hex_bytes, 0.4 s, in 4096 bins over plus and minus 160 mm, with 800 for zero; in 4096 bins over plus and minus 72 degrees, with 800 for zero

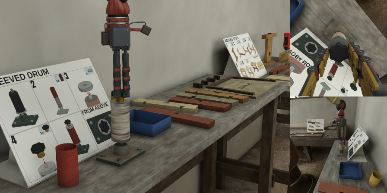R -76 264 1128, 0 100 0, 24 0 -97, 44. Camera 475, 0 25 97, 100 1 0

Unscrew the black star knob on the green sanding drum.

80A7FF7FE7FF8002D9C20
